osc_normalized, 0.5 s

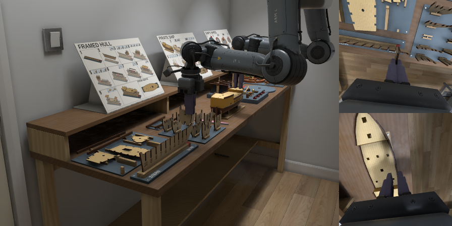R 302 -271 942, 0 1 -100, -100 1 0, 16. L 295 275 951, 0 0 -100, -3 -100 0, 4. Base. Camera -215 1296 1277, 48 -83 -28, -86 -50 -1

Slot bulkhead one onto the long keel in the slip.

[0.000, 0.000, 0.000, 0.000, 0.000, 0.000, 0.66, -0.012, 0.011, -0.038, 0.000, -0.002, 0.020, 0.99, 0.000, 0.000, 0.000]
